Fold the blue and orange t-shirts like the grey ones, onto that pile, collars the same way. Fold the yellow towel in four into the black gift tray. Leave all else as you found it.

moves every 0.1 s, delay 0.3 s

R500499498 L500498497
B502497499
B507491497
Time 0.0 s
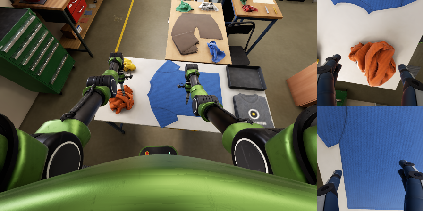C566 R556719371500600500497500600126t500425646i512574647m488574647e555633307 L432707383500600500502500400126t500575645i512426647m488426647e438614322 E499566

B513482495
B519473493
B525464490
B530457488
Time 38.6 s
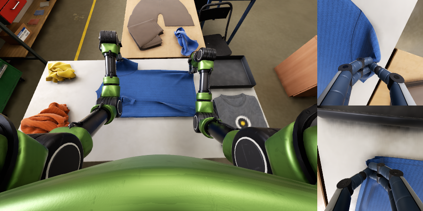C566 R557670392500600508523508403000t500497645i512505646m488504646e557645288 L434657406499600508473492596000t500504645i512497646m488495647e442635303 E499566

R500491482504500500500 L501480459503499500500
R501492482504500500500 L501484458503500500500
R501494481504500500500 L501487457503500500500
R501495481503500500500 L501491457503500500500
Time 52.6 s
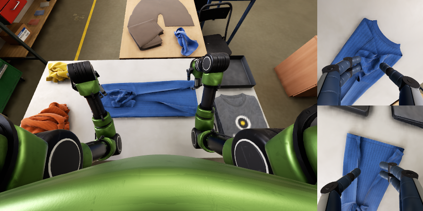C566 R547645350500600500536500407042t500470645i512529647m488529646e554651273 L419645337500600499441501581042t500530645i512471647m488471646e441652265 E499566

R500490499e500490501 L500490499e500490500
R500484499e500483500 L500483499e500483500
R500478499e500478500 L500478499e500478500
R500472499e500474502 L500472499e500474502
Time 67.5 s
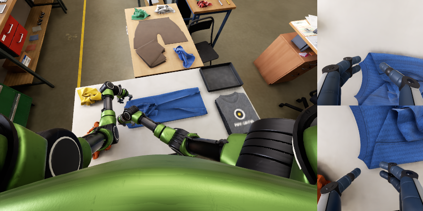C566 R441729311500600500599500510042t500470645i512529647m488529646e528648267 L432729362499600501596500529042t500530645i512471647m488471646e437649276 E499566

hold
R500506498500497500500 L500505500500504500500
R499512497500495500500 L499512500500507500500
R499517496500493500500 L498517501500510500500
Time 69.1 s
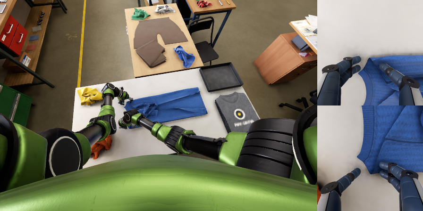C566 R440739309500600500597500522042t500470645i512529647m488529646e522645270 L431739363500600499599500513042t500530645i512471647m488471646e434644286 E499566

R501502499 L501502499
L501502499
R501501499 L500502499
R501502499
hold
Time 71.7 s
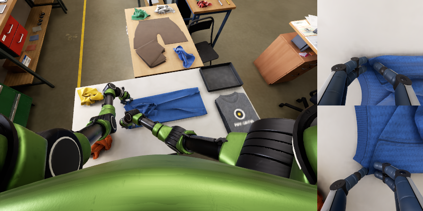C566 R442740310500600500597500522011t500487646i512516647m488515646e523646270 L432740364501600500599499513011t500515645i512486647m488488647e434644287 E499566

R503503499t500506500i500495500m500495500 Lt500501500i500507499m500505500
Rt500506500i500495500m500495500 Li500507499m500505500
Rt500506500i500494500m500495500 Li500507499m500505500
R502502498t500502499i500498499m500495500 L501501499i500507499m500505500
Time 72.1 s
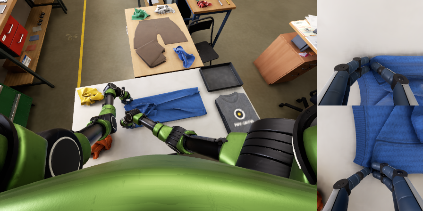C566 R443740310500600500597500522002t500492646i512511647m488511647e524646270 L433740364500600500599500513002t500511645i512490647m488493647e434644288 E499566

Rm500494500 Lt500496499i500506497m500504498
R502503498500499500500m500493499 Lt500483493i500515492m500513493
Rt500503499m500497499 Lt500473485i500522487m500520487
Rt500514493i500490496m500490495 L501502498t500471482i500524486m500522486
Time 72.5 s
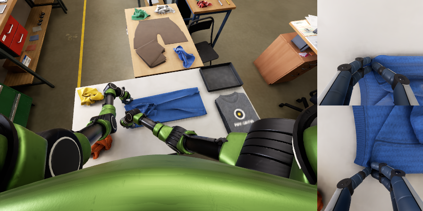C566 R443739310500600500598500522000t500494647i512510647m488508648e524646270 L433740364500600500599500513000t500513645i512494648m488498647e434644288 E499566

Rt500525486i500482492m500482490 Lt500472483
Rt500532478i500475487m500475485 Li500520488
Rm500475486 Lt500474485
Ri500477488
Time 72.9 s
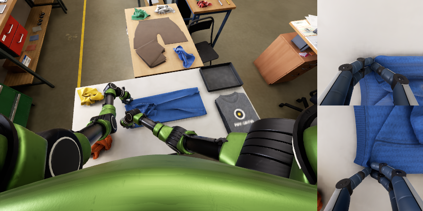C566 R443740310500600500597500523000t500494646i512510647m488507647e524646270 L433740364500600500599500513000t500510644i512499645m488499646e434644287 E499566

Rt500529480
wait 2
R514488501502501501500 L513488501503500501500
R527475503504501502500 L526474504506500501500
R538464505506501503500 L537464505507499502500
R541460505507501504500 L541459505508499501500m500517489
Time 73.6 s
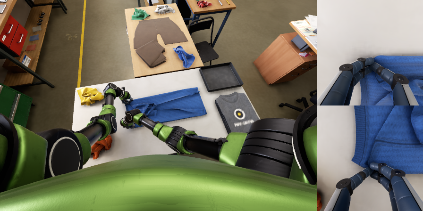C566 R443740310500600500597500523000t500496645i512508646m488506646e524646270 L433740364500600500599500513000t500509643i512500645m488499646e434644287 E499566

R542460506508501504500 L541459505508499501500
R541460506507501503500 L540460506508498501500
R540461507507501503500 L539461507508498500500
R538463507506501503500 L537463507507498500500
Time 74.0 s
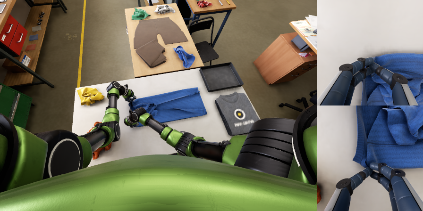C566 R453730312497600506598502522000t500496645i512508646m488506646e538651261 L443731365499600506599500514000t500507643i512499645m488504644e440648278 E499566

R527473504505501502500 L527473504
R515485502
R506494500 L506495499501500500500
hold
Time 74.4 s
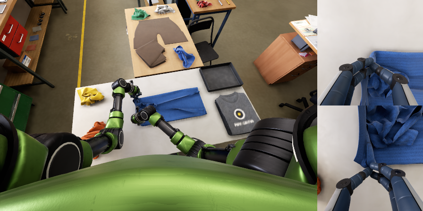C566 R467716315492599514598505521000t500496645i512508646m488506646e552654251 L457716368497599516599500516000t500507643i512499645m488504644e444651271 E499566

hold
hold
L500499499
R503497499 L502497500501500500500
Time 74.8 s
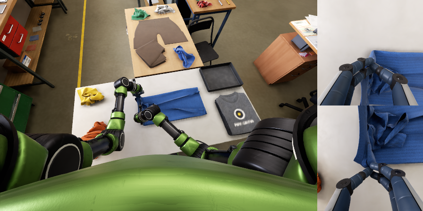C566 R469714315492598516598505520000t500496645i512508646m488506646e553654250 L459714369497598517599500516000t500506643i512499645m488504644e444651270 E499566

R513487502502501501500 L513486502502499500500
R525475504504501502500 L525475504504499500500
R534466506505501503500 L535466505506499500500
R539462506505501503500 L539462506506499500500
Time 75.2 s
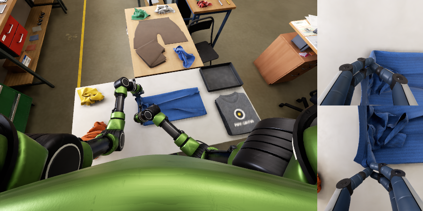C566 R469714315492598516598505521000t500496645i512508646m488506646e553654250 L459714369497598517599500516000t500506643i512499645m488504644e444651270 E499566

R540461506505501503500 L540460506506498500500
R540461506505502503500 L539460507506498500500
R539461507505502503500 L539460507505498500500
R539461507505502502500 L539460507505499500500
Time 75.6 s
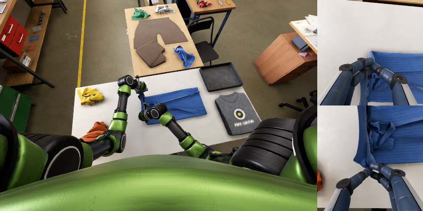C566 R479704317489597521598506520000t500496645i512508646m488506646e559654244 L469705371497597523599499517000t500506643i512499645m488504644e446651269 E499566

R539461507504501502500 L539460507504499500500
R539461507503501502500 L539461506504499499500
R539460507503501502500 L539460507504498499500
R539461507502501502500 L539461507
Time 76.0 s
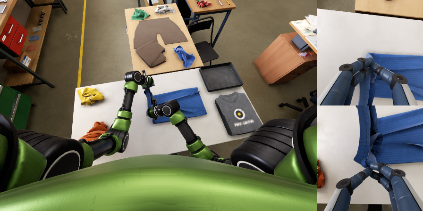C566 R491691320486595526598509518000t500496645i512508646m488506646e562653236 L481691374496596528598498519000t500506643i512499645m488504644e449650271 E499566

R539461507502501502500 L538460507503498499500
R539462507501501502500 L538462507
R538468507501501502500 L538468507502499499500
R538477507 L539476507501499499500
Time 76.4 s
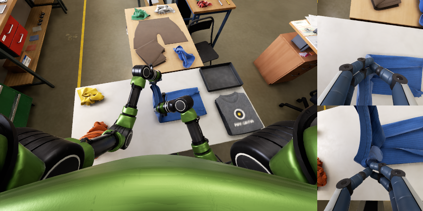C566 R504678323483594530598512518000t500496645i512508646m488506646e561652232 L494679376496595532598497521000t500506643i512499645m488504644e454649275 E499566

R539491507500501501500 L538490506501499499500
R537501507500501501500 L536501506
R526505504 L526505504
hold
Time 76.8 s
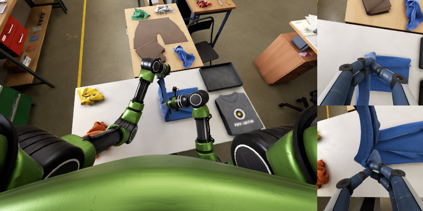C566 R517667325481593531598514517000t500496645i512508646m488506646e557652233 L507668379496594534597496522000t500506643i512499645m488504644e460646282 E499566

R504501500
R500500499
R499500499500500500500
hold
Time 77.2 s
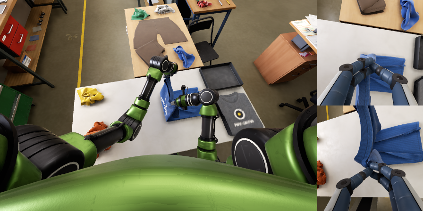C566 R527668327480593531597516516000t500496645i512508646m488506646e554653233 L516668381497594534597495523000t500506643i512499645m488504644e463643284 E499566

hold
hold
hold
L499499499
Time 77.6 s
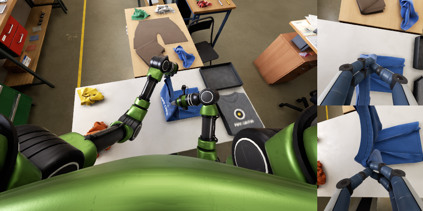C566 R527668327480593531597516516000t500496645i512508646m488506646e554653233 L517668381497594534597495522000t500506643i512499645m488504644e464643284 E499566

R498499498 L498499499
hold
hold
hold
